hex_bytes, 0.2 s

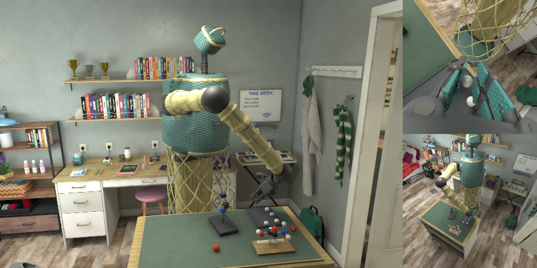R 282 678 1321, -40 78 48, 71 -7 70, 21. Camera 769, 0 25 97, 100 1 0

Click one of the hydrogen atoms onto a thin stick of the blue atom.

9C77207087376AA777FFF
